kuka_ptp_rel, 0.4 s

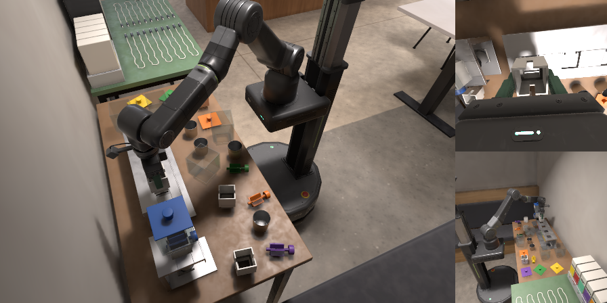R joints -32 57 47 0 76 32, 665 299 210, 0 0 -100, -1 -100 0, 58. Torso joints 475. Base. Camera 652 853 912, -24 -61 -76, -92 39 -1

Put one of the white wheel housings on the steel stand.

PTP_REL {A1 -0.13, A2 1.00, A3 1.34, A4 0.01, A5 -2.33, A6 0.14}
GRIP(47.0)
